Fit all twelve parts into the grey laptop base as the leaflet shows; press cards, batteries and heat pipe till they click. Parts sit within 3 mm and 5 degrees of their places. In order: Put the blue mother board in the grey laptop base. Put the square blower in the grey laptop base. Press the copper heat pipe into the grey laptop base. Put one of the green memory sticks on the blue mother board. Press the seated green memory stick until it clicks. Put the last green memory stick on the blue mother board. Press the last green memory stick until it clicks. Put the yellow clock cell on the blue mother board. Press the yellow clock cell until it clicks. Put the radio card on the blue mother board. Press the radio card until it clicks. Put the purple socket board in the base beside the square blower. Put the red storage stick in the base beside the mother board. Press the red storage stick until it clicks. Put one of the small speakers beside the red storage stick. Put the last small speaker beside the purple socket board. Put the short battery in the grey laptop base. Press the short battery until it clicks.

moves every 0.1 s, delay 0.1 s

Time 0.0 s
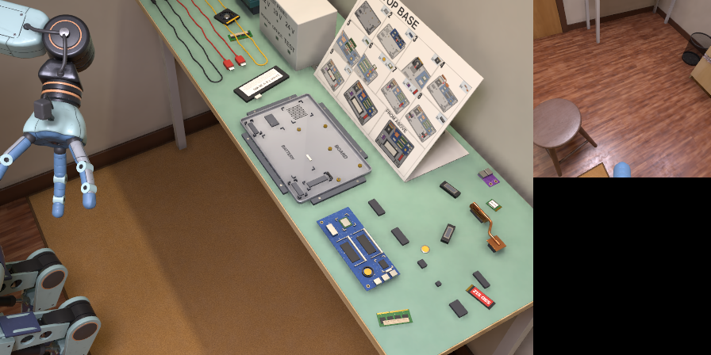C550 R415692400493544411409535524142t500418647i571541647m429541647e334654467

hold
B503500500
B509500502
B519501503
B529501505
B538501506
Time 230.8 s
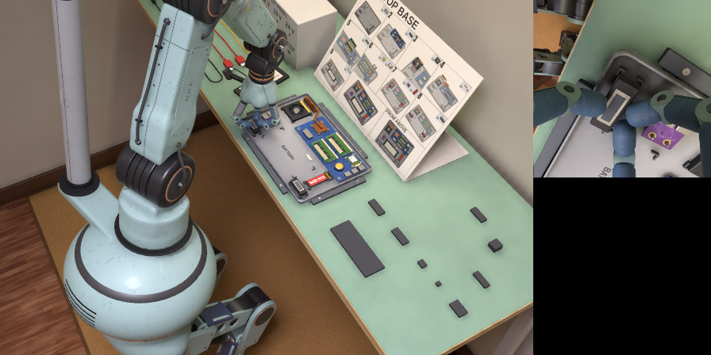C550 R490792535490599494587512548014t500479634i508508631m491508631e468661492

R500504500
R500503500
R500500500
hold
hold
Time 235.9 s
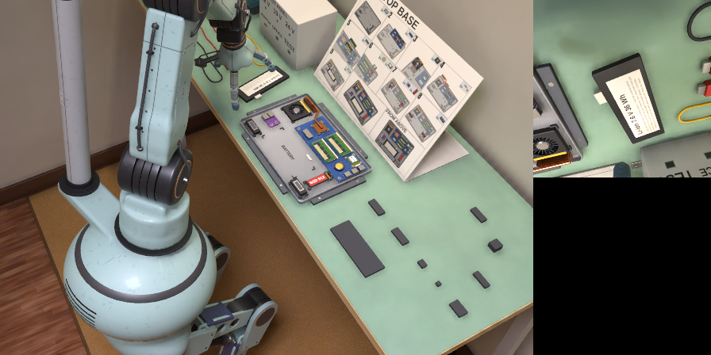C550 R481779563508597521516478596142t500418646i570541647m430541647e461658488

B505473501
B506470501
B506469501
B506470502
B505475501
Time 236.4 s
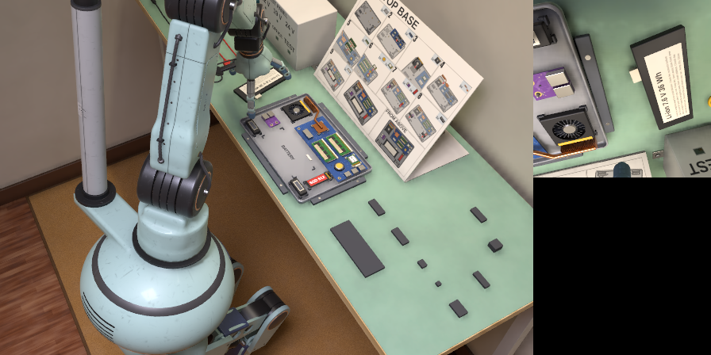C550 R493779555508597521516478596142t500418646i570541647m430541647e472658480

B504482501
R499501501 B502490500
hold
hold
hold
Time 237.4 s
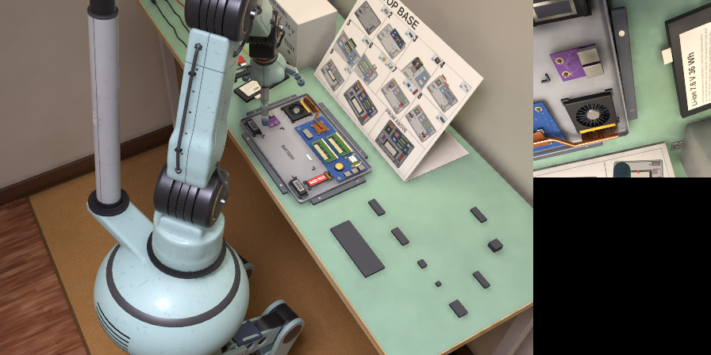C550 R499779550508597521516478596142t500418646i570541647m430541647e479658475

R495490515507489495500m510494500
R494494520511482492500t500510500i491495500m510495500
R493498523509478491500t500507500i491495500m510495500
R492500525506476490500t500505500i491495500m510495500
R491504527501475491500t500505500i491495500m509494500
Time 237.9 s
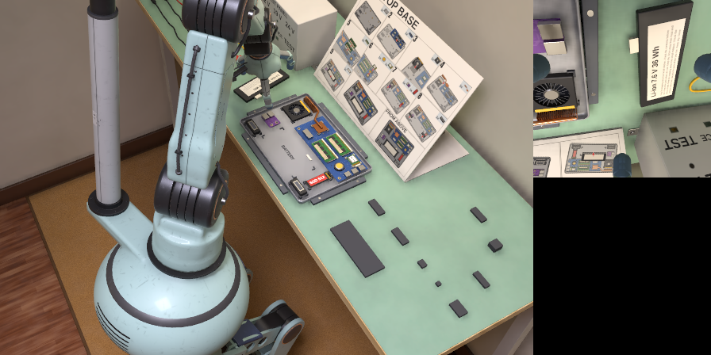C550 R497776557511593534494467594120t500432647i559534647m441534647e478658474

R492506527495476493500t500506500i491495500m508495500
R494508524487479496500t500507500i497498500m504498500
R495510522481481499500t500508500i497498500m503498500
R496512519479484502500t500501500i496497499m505497499
R496514516480486503500t500513499i477487496m523487496
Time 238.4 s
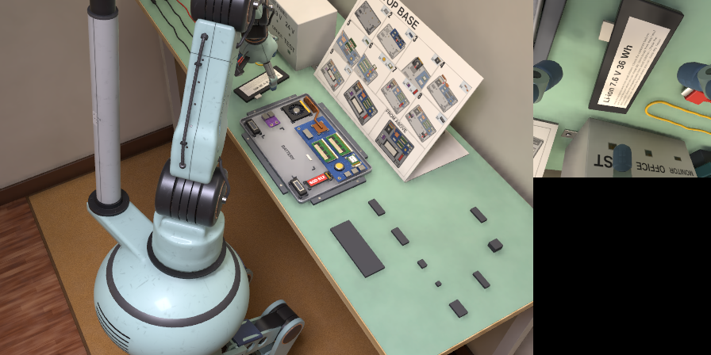C550 R493779572507597524448483584096t500442647i548528647m453527647e480664489

R496514512484490503500t500502500i499499500m500500499
R497514508490494502500t500502500i499500500m499500500
R499512505495497501500t500497500i511506501m488507501
R500511503
R500509502
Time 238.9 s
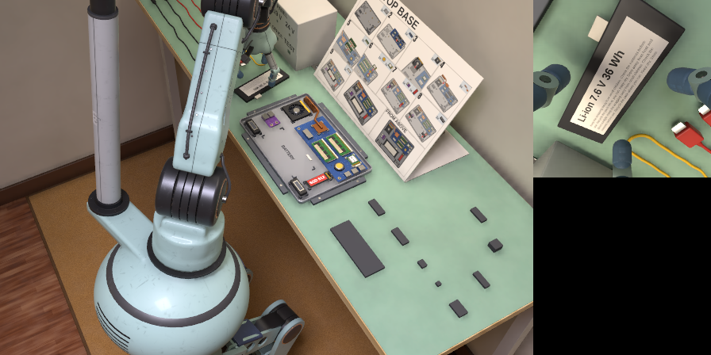C550 R492787577500600500435500576084t500447647i542524647m458524646e482675505

R500507501
R500504500
hold
hold
R500500500
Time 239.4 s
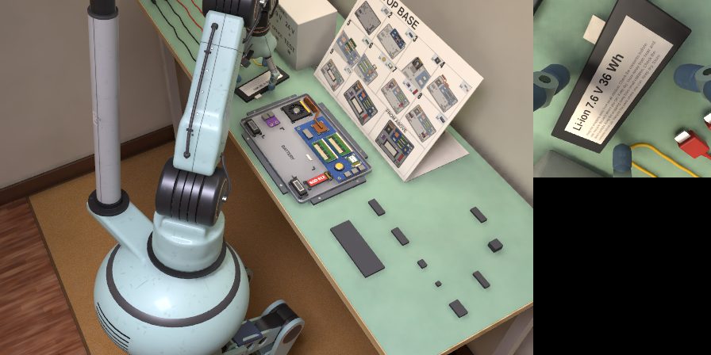C550 R492790578500600500435500576090t500447647i546526647m454527646e482677507

R500502500501500500500
R501504501
R501504500
R500505500
R500505500
R500505500
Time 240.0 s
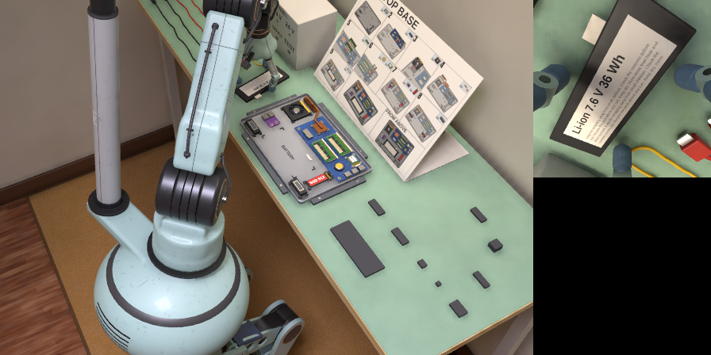C550 R492792578500600501435500576090t500447647i546526647m454527646e482677507

R500505500
R500504500
R500500500
hold
hold
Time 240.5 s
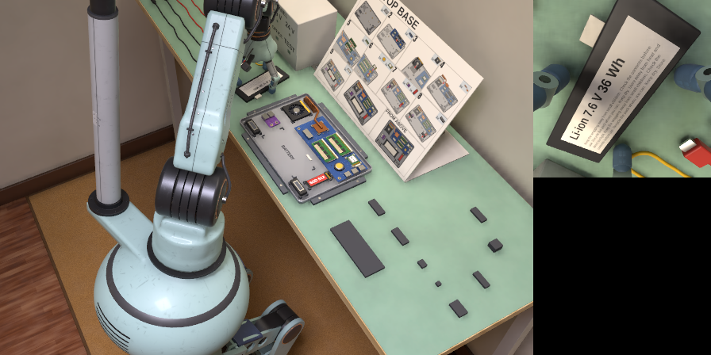C550 R492793578500600501435499576090t500447647i546526646m454527646e483678508

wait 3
Rt500503500i497499500m503498500
R499500500t500505500i495498500m505497500
Rt500505500
Rt500505500i496497500m505497500
Rt500505500i496497500m504497500
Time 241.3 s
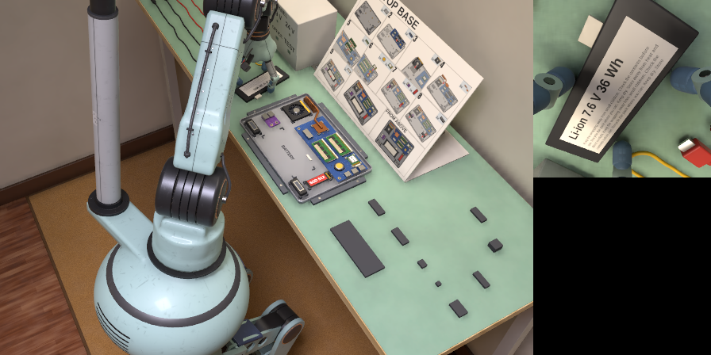C550 R492793578500600501435500576081t500451647i542525646m459524646e482678508

Rt500499500i496497500m504497500
Rt500498500i496498500m504497500
Ri496498500
Ri496498500m504498500
Ri496498500m504498500
Ri496497500m504498500
Ri496497500m504497500
Ri496497500m504497500
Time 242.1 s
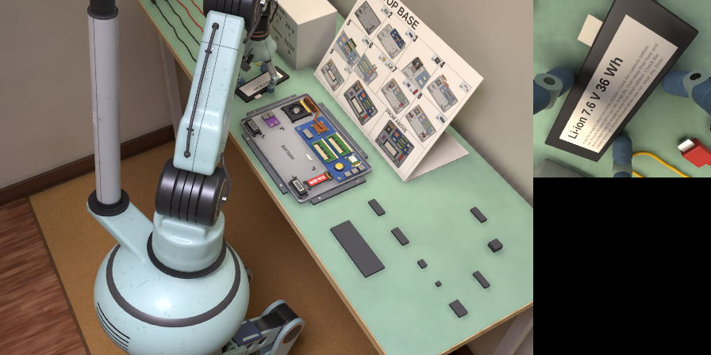C550 R492793578500600501435500576072t500450647i536521647m465521646e482678508

Ri496497500m504497500
Ri499500500m504497500
Rt500504500i496498499m503498499
Rt500508499i491495498m508495498
Rt500512498i487492496m512492496
hold
Rt500513498m511491496
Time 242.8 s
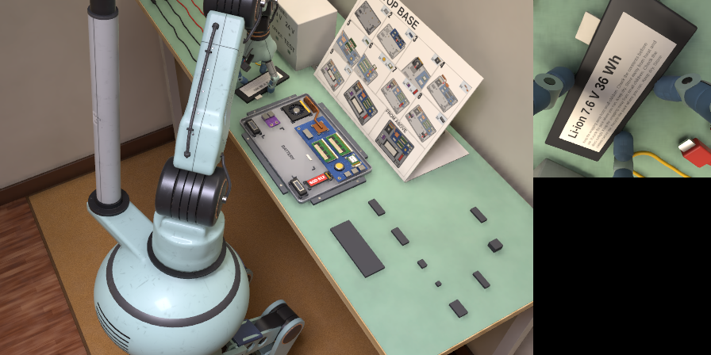C550 R492793578500600501435500576063t500451646i530518646m470519646e482678508

Rt500513499i492493498
Rm509492497
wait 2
R500502500t500511499i495494498m505493498
R500504500t500510499i496495499m504494499
R500504500t500509499i497495499
Ri497496499m503495499
R500501500t500508499
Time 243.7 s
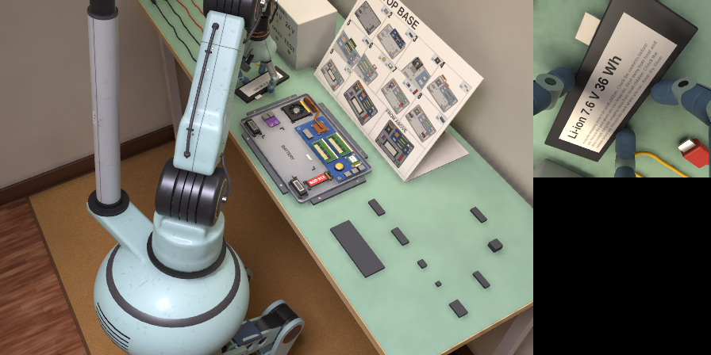C550 R492793578500600501435500576060t500451647i527518645m474519645e482678508

R500498500i498496499m502495499
R500495500
R500492500
R500490500
R500490500
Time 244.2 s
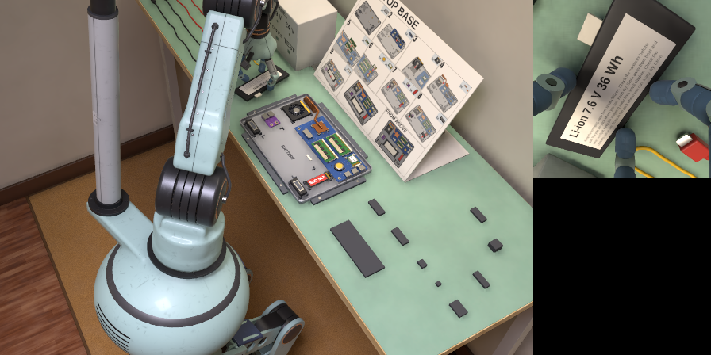C550 R492791578500600501435500576058t500452646i526518645m474518645e482677507

R500492500
hold
hold
hold
R501495497500497500500
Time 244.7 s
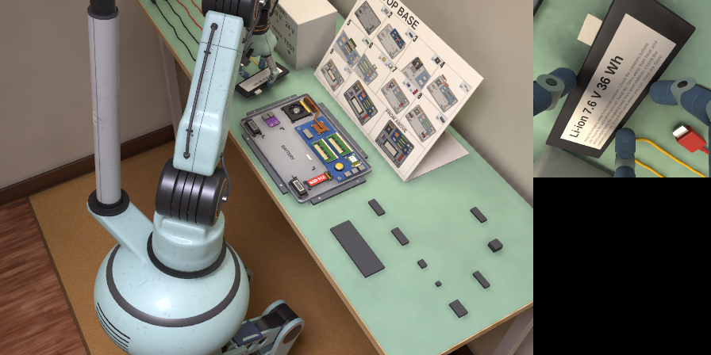C550 R492788578500600501435500576058t500452646i526518645m474518645e482676506

R502490494500493500500
R503488489502486499500
R504490485503480498500
R504492483504477498500
R504494483504477497500
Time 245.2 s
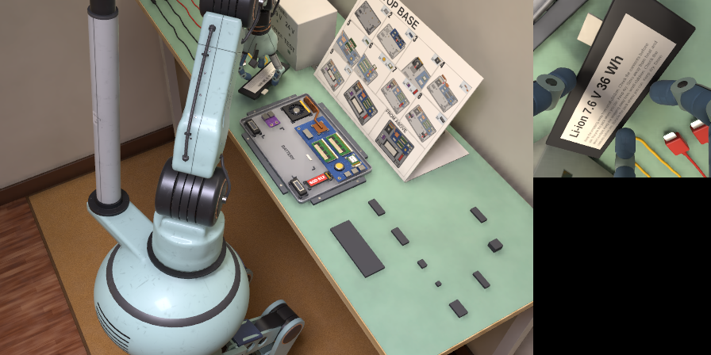C550 R493784573501600504419499559058t500452646i526518645m474518645e482672501

R504495482504477497500
R504496482504477496500
R505497482503478496500
R505497481503478496500
R505497480502477495500
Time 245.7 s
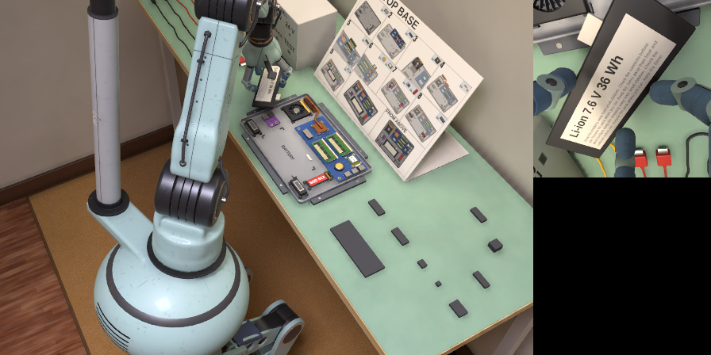C550 R495782563504599513402501520058t500452646i526518645m474518645e481665490

R505497479501477495500
R505498478500477495500
R506498475499477496500
R508498472498477496500
R509499469497478496500
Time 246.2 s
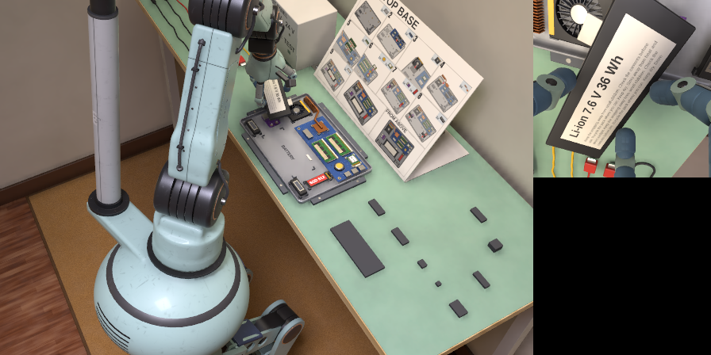C550 R498781552506599516402509480058t500452646i526518645m474518645e480660479

R509500465496482497500
R509501463495488499500
R510502463493494502500
R510503465492498504500
R511506464491499505500
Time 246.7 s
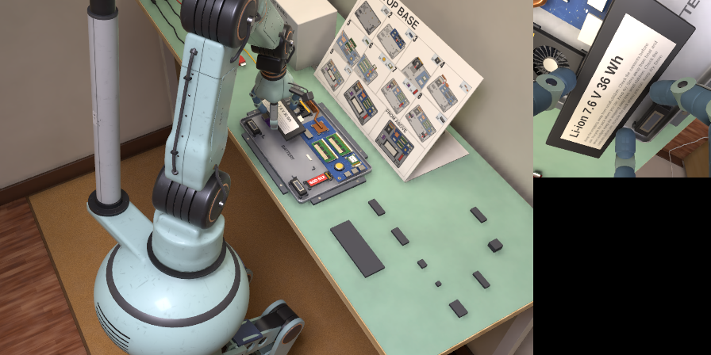C550 R503781532503600509412507453058t500452646i526518645m474518645e479657470

R510507465491500506500
R509509469492500506500
R507510476494500505500
R505511484
R503510491
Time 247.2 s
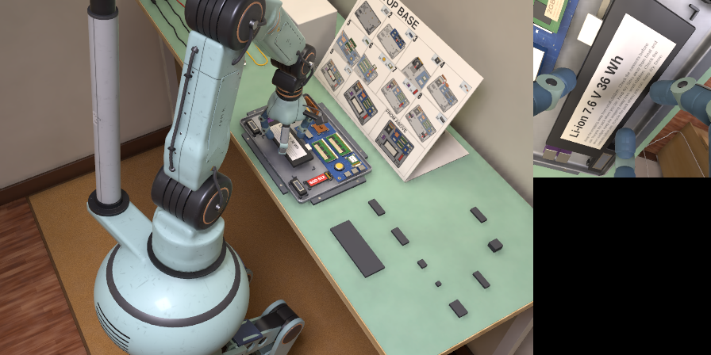C550 R507786515492600496412491453058t500452646i526518645m474518645e481657469

R501506496
hold
R500500500
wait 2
R499500500
R498502499
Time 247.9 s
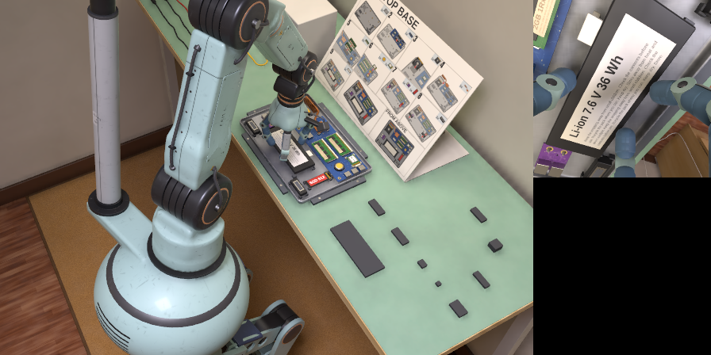C550 R507788513493600496412492453058t500452646i526518645m474518645e482658471

R498503499500500501500
R498504499
R499505500
R500505500
R500499500
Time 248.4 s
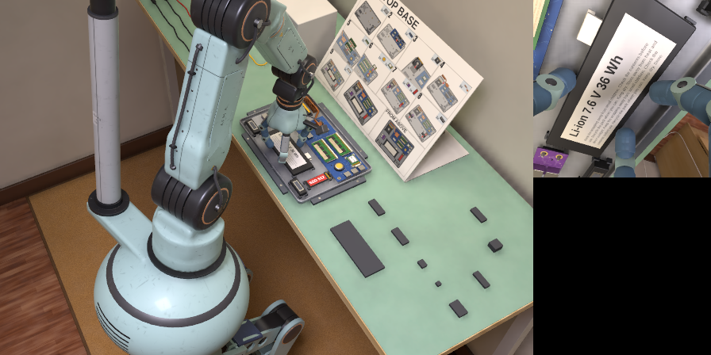C550 R507790513492600496412491453058t500452646i526518645m474518645e483658472

hold
hold
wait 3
R500499500
R500498500
hold
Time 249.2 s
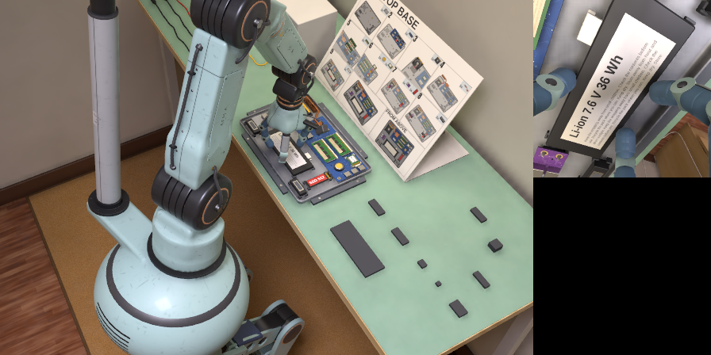C550 R507790513492600496412491453058t500452646i526518645m474518645e483658472

R499499500
hold
R500501500
R500503500
R500504500
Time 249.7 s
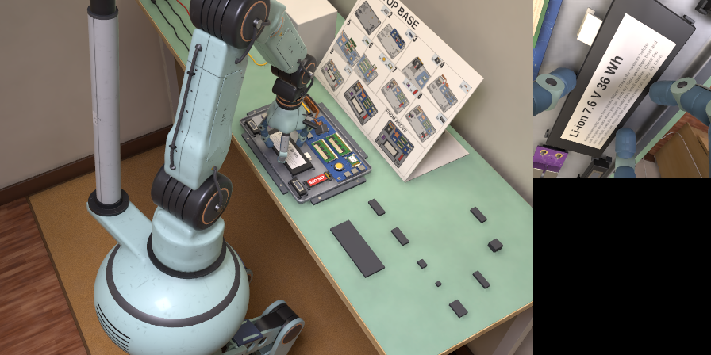C550 R506790513492600496412491453058t500452646i526518645m474518645e483658471

R500499500
Ri500497500
hold
hold
hold
hold
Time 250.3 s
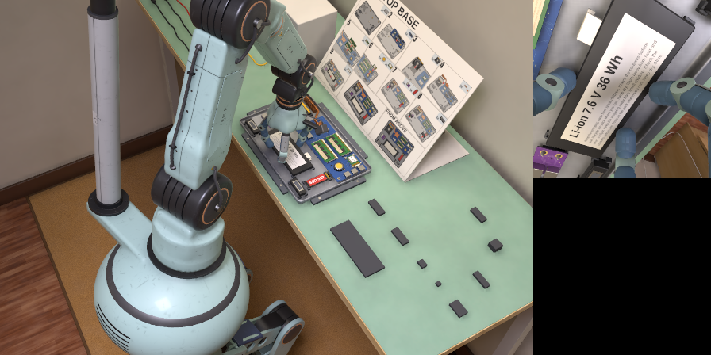C550 R506790513492600496412491453057t500452646i526518645m475518645e483658471

R500500500
R500502500500500499500
R500503500
R499503500500501500500
R500499500500500500500
R500499500
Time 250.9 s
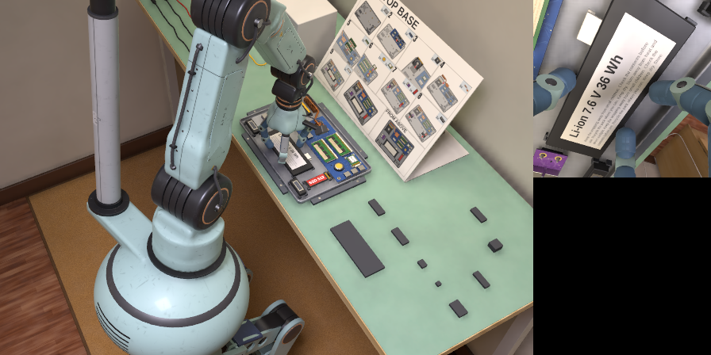C550 R506791513492600496412491453057t500452646i526517645m475518645e483658472

hold
hold
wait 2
R500500500500501500500t500504500i500498500m500497500
Rt500501500i500499500m500499500
Rt500498500i501501500m499501500
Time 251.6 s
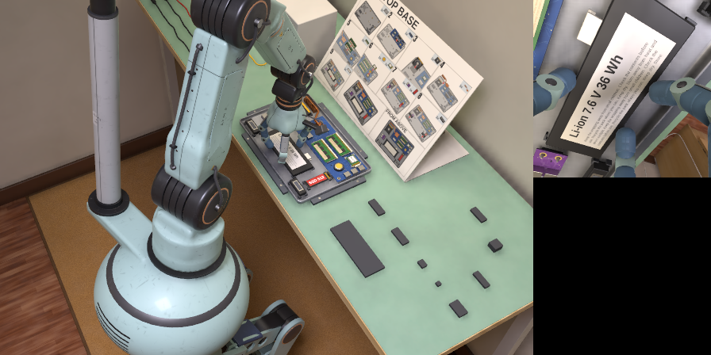C550 R506790513492600495412491453057t500452646i526518645m475518645e483658472

Rt500496500i503502500m497502500
Rt500493500i509505500m491505500
Rt500491500i516508501m483507501
Rt500497500i515506501
Rt500503500m489504501
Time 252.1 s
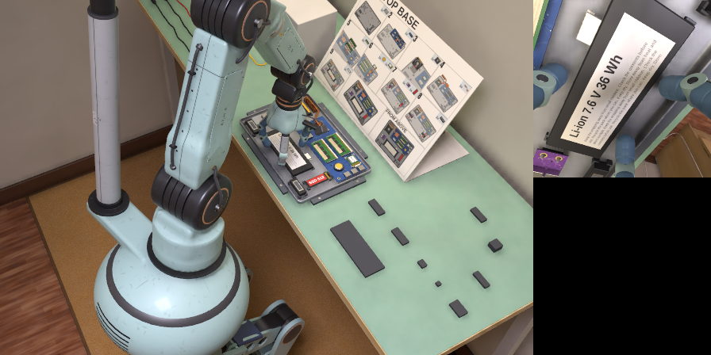C550 R506790513492600495412491454079t500444647i536523646m464523646e483658472

Rt500506500
Ri502501500m497500500
R500499500
R500496500
R501493501501500499500i501500500
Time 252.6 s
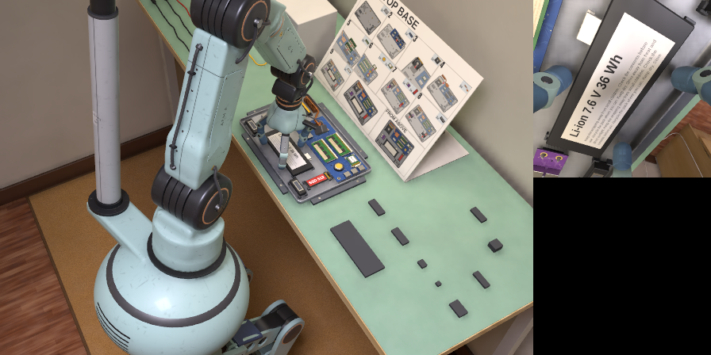C550 R506790513492600495412491454086t500449647i543525646m456525646e483658472

R506495503503500495500
R508499504504500493500
R506500503503500495500
hold
hold
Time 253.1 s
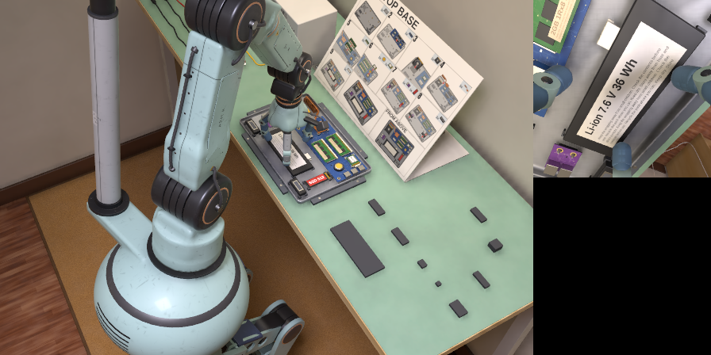C550 R509788515500600500412500453086t500449647i544525646m456525646e481657469

Rt500502500i498499500m502499500
Rt500512500i489494500m511494500
Rt500512500
Rt500512500i490494500m511494500
Rt500512500i490494500m510494500
Rt500512500i490494500m510494500
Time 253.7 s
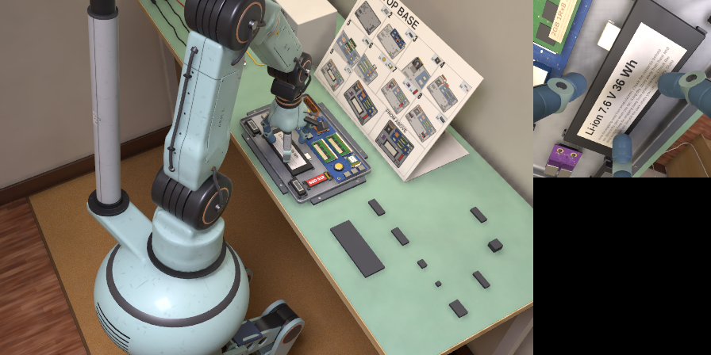C550 R509788515500600500412500453061t500462647i534519647m466519646e481657469

Rt500512500i490494500m510494500
Rt500502500i495497500m505497500
Rt500512496i485491494m515491494
Rt500504500i496498500m504498500
Rt500515495i484491493m516491493
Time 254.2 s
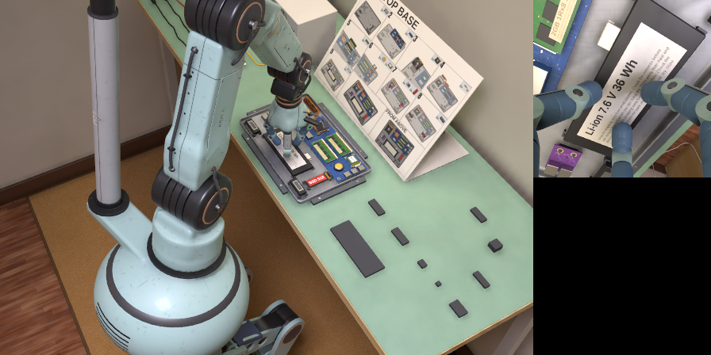C550 R509788515500600500412500453028t500477645i519511644m481511644e481657469

Rt500497502i504502503m496503503
R500502500t500497501i503502502m497502502
R500505500i507504504m493504504
R500507500t500498501
R500507500
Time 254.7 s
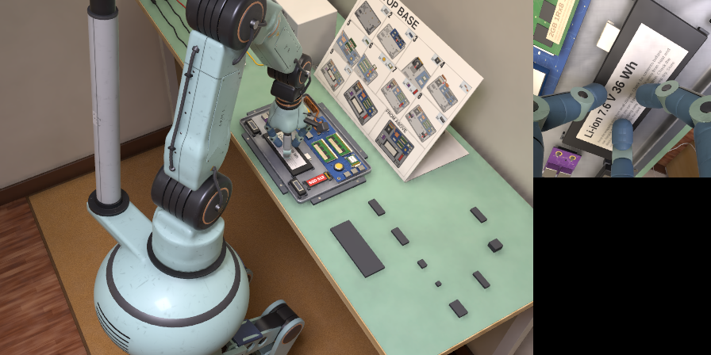C550 R509789515500600500412500453027t500478646i518511646m482511646e481657470

R500510500t500499501i502501501m498501501
R500511500
R499512500i503501502m497501502
R499513500
Rt500502499i497498499m503497499
Rt500507497i490494496m509494496
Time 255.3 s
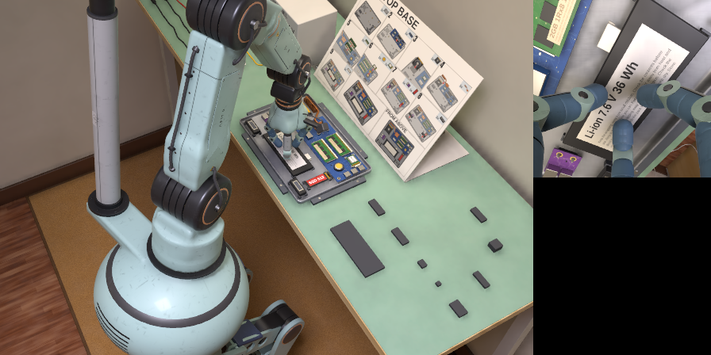C550 R509790515501600501412501453027t500478646i519511645m482511645e482657470

Rt500512495i484491492m515490492
R500500501500500500500t500515494i482489491m518489491
R497497499499500501500t500507498i493495496m507495496
R498496499t500487504i513507505m488508505
R500491499t500471506i528517507m473517507
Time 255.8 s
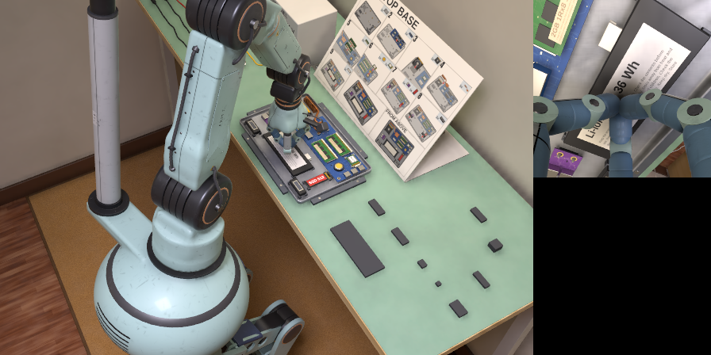C550 R509790515501600500412501453000t500489641i506503639m493502639e481657470

R500483500t500470505i530518507m471518507
R501474502501500500500
R502466504502500499500
R505460507504500497500
R508457512506500496500m498501500
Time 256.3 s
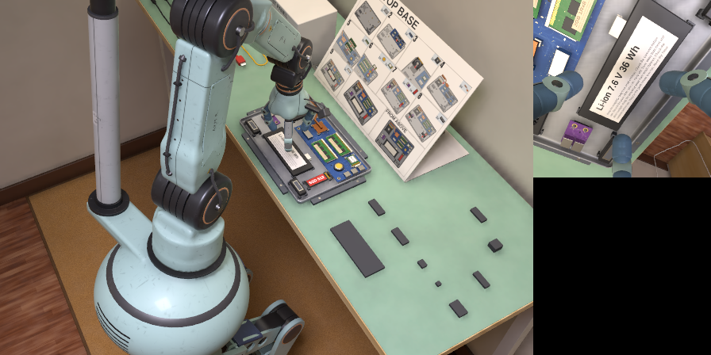C550 R510777516502600503412503453068t500457647i536521647m464521647e476654462

R511461516509499494500
R514469520511500492500
R514479521512500492500
R513489519511500493500
R509495512507500495500
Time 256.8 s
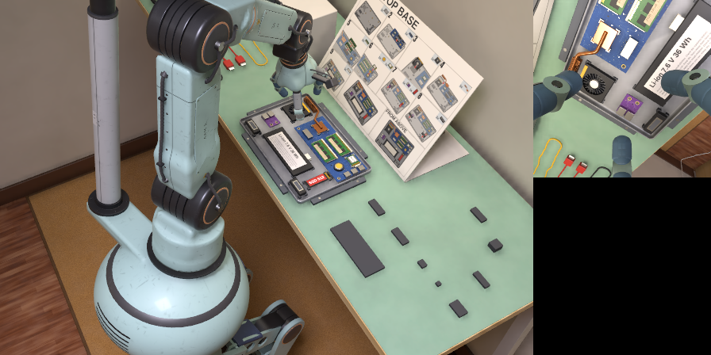C550 R517760526515597521413523455069t500457647i537521647m463521647e469652451

hold
R500500501
hold
hold
hold
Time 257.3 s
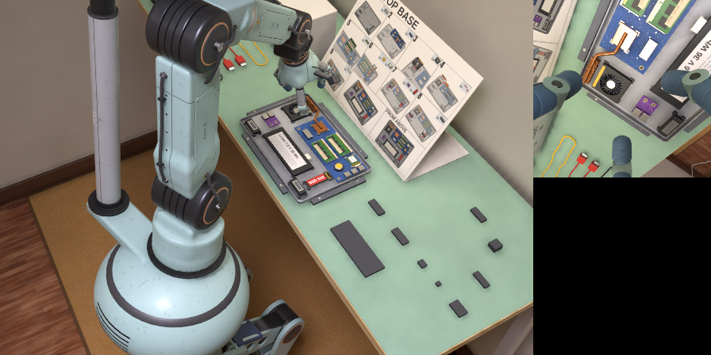C550 R519759528518595524414527456069t500457647i537521647m463521647e468652451

hold
hold
hold
hold
hold
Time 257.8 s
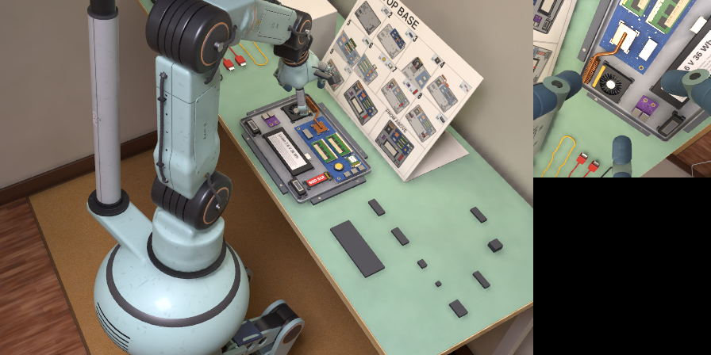C550 R519759528518595524414527457069t500457647i537521647m463521647e468652451

done
